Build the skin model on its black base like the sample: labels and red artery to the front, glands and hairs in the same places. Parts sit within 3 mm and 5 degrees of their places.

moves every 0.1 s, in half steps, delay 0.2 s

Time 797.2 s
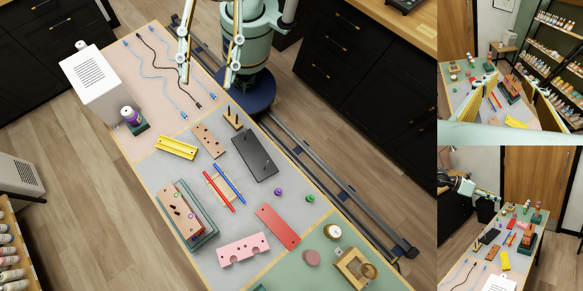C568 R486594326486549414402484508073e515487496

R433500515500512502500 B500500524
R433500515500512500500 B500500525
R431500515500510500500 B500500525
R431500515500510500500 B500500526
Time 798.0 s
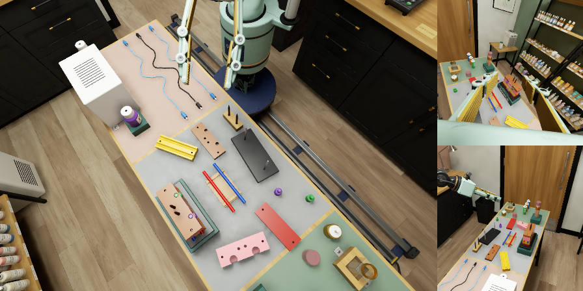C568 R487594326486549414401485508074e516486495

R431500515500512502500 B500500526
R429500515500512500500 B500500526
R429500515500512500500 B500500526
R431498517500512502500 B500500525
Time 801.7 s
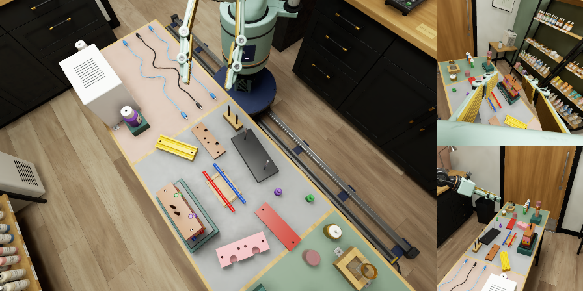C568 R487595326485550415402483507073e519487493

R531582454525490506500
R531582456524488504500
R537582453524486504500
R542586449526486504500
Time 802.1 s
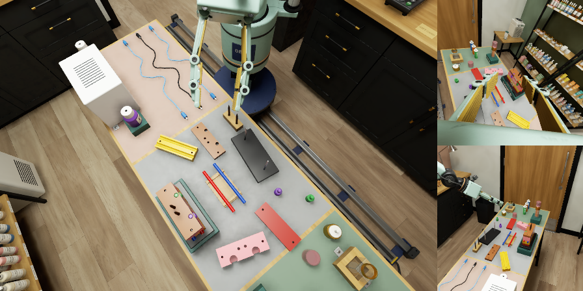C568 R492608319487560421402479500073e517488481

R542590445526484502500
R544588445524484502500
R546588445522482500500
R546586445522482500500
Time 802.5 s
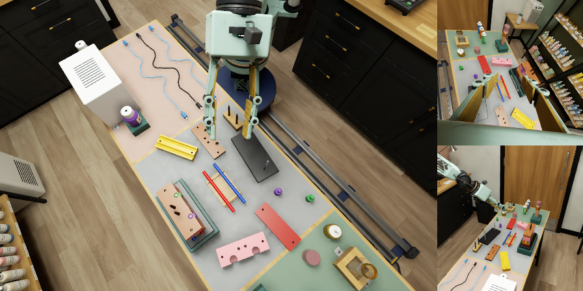C568 R499626309493574433403478486073e516493460

R544584441520482499500
R546582439518480497500
R544582441518480497500
R544580439516480495500
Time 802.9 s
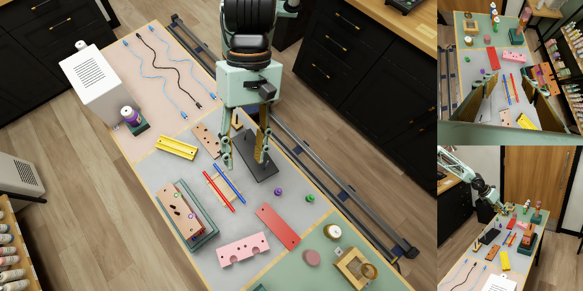C568 R508644297499584446406480471073e516502437

R546580437514480495500
R545578435512480493500
R549576432509478491500
R547572432509478491500
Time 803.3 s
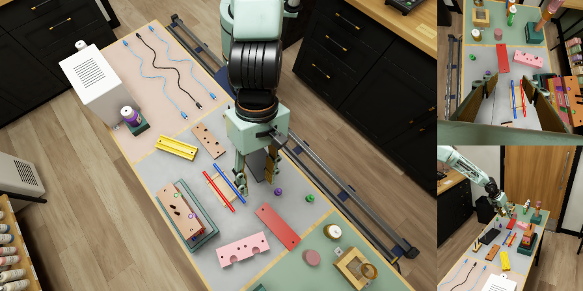C568 R518663282509591460412488454073e516518409

R545570433507478491500
R545564435503480490500
R540552443499484490500
R533540454497488492500
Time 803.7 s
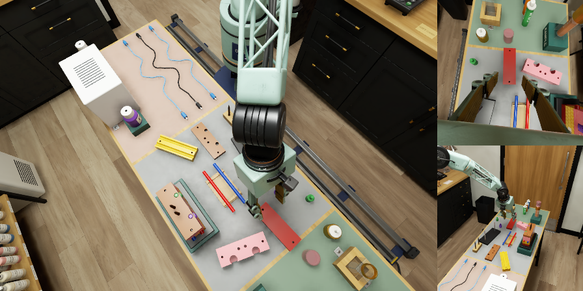C568 R528678268519594470420497440073e516535389

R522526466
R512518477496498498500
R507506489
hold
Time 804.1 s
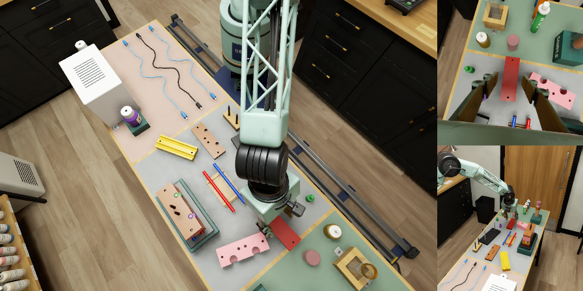C568 R534687259525593473425501434073e517544381

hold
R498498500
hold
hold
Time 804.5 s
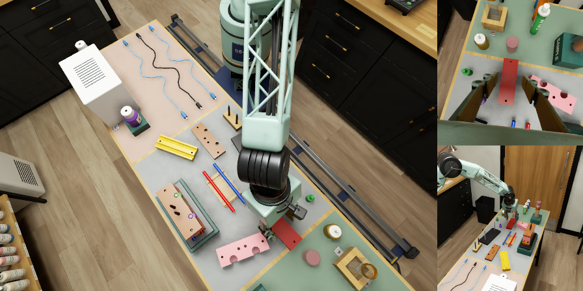C568 R535687259525593472425500434074e517544381

R510506505
R521514513
R531526520500502500500
R533534520
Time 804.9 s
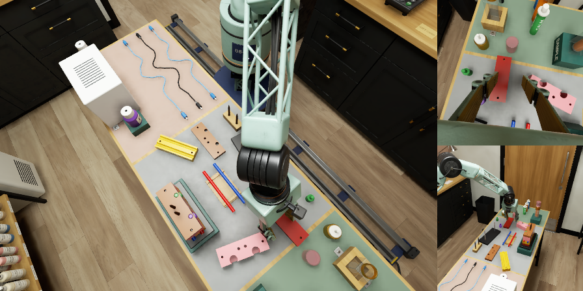C568 R535687259525593471425500434073e517544382

R523540514500502500500
R508536505
R500524500
R500510500
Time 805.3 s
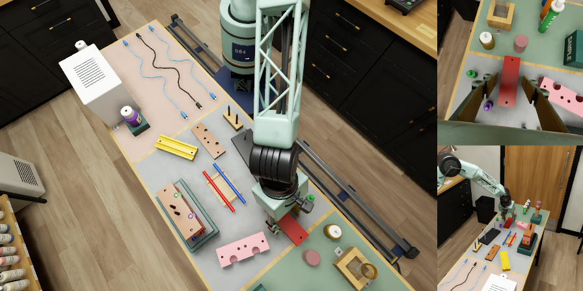C568 R542695263524593471424500435073e521545380

R500502500
hold
R500500500500500500460
R500500500500500500460
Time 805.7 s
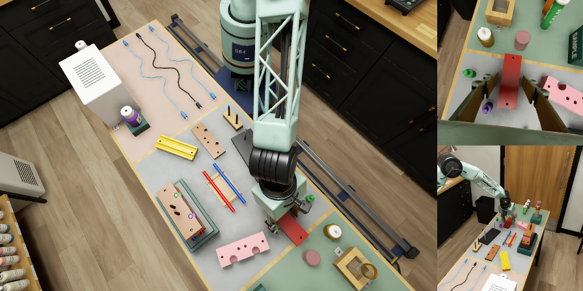C568 R542697263525592471424500435073e521546380

R500500500500500500460
R500500500500500500460
R500500500500500500460
R500500500500500500490
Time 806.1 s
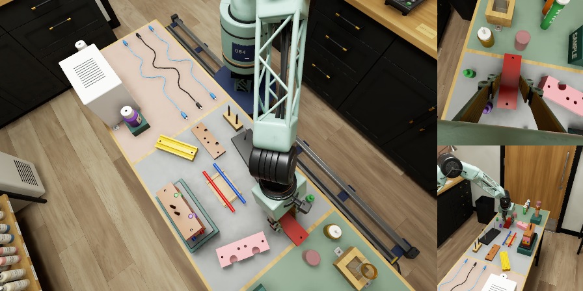C568 R542697263525592471424500435053e521546380

R498494500500500500490
R496484502500500500490
R481472513
R460462529
R439456542502502500500
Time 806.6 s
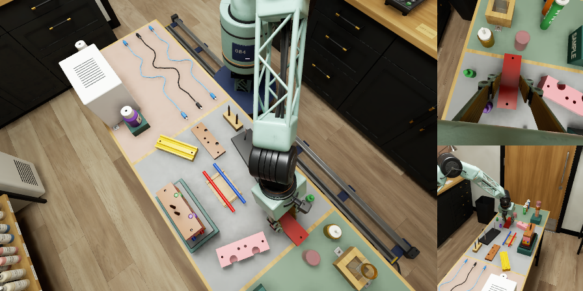C568 R541695263524592471424500435053e520544382

R428454553502504500500
R426454561502506500500
R429454569502510500500
R435454577504512502500
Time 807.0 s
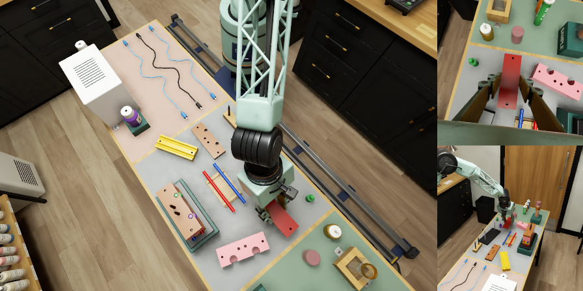C568 R530688271524592470423499436053e515536388

R446458582504514502500
R456458589504514502500
R464458593504514502500
R477458594504512502500
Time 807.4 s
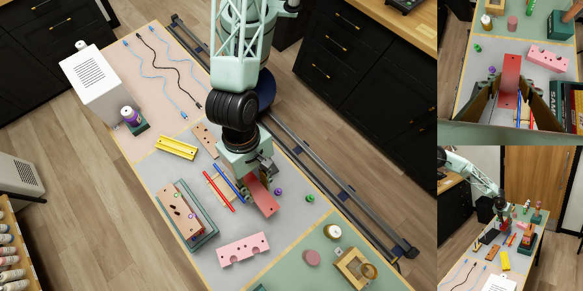C568 R516678288521592467417499444053e508520407

R484462591506508500500
R492468581506504500500
R495476565
R497484546
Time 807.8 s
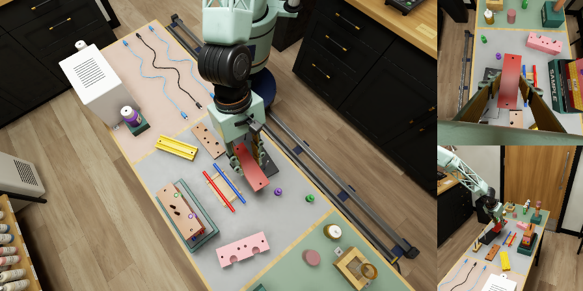C568 R511670305519592465413499451053e508511420

R498488530
R501494516502500500500
R500496506
hold
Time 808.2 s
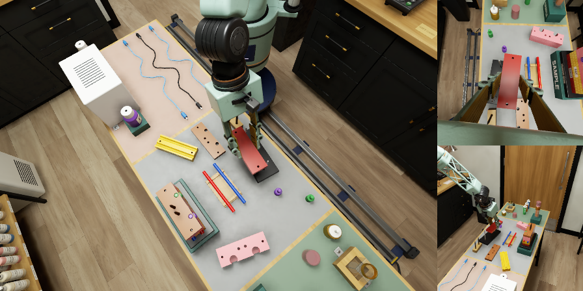C568 R510666317519592467413500451053e508506429

hold
hold
R511502507
R523504514500502500500
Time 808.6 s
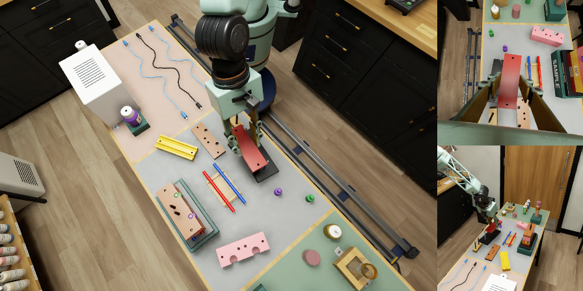C568 R510666317519593467413500451053e508506429

R538506521
R542506523
R533508518
R519508511
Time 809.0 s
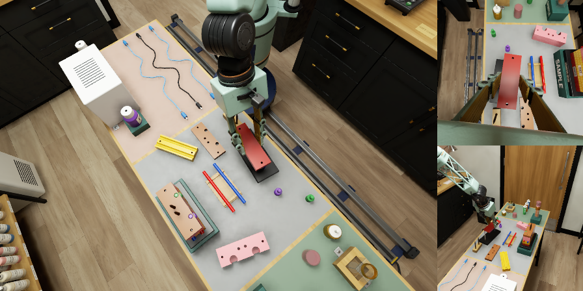C568 R514667320518592467412500452053e511505431

R508510505502500498500
R500512502
R498518500
R500526500
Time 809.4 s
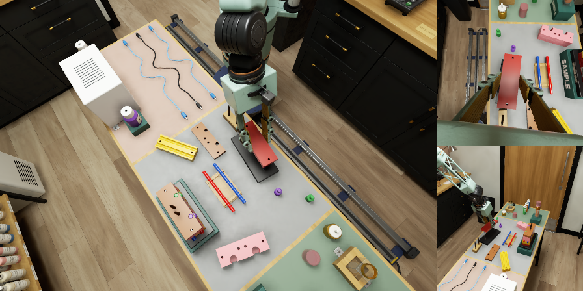C568 R519669322518593467412500453053e513505430

R500536500
R500544500
R500546500
R500546502
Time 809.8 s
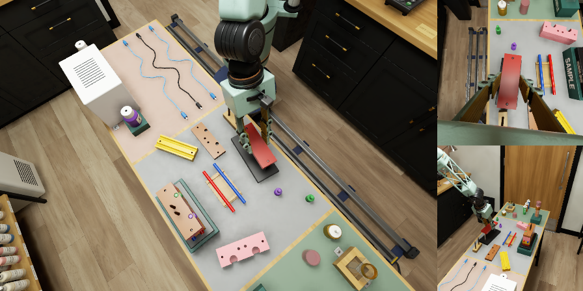C568 R519675322518593467412500453053e512508425

R500546500
R500546500
R500544502
R500540502
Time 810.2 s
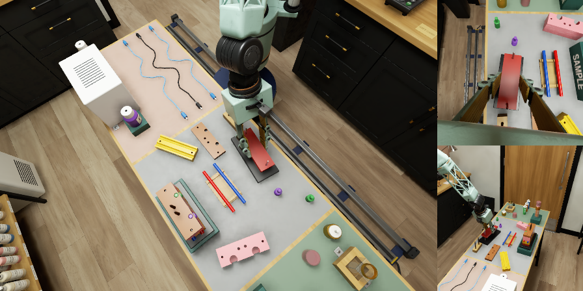C568 R519685322518593467412500453053e511512418

R500526500
R500514500
hold
hold
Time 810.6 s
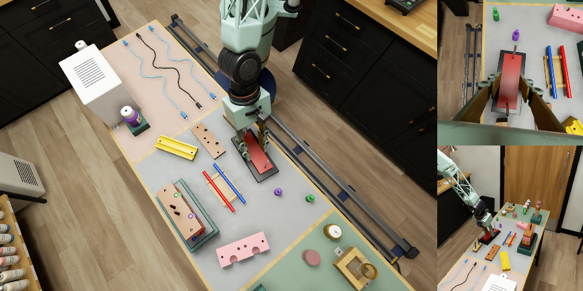C568 R519693322518593467412500453053e511515414

R500502500
hold
hold
hold
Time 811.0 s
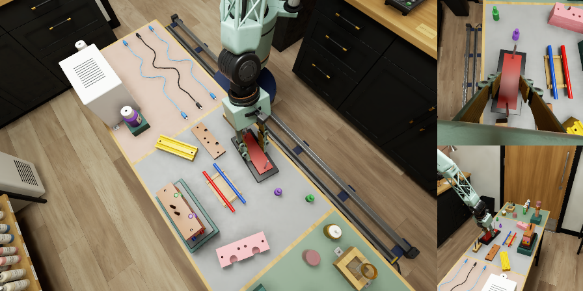C568 R519693322518592467412500453053e511515414

hold
R500502500500500500515
hold
hold
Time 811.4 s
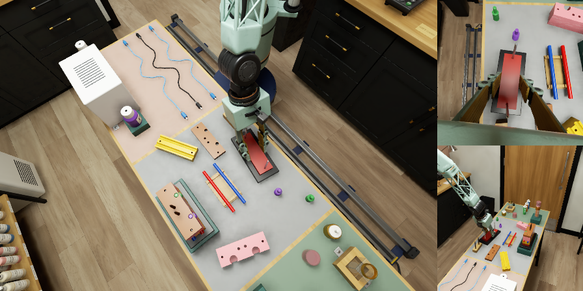C568 R519693322518592467412500453053e511515414

hold
R500492502
R500480502
R484470495
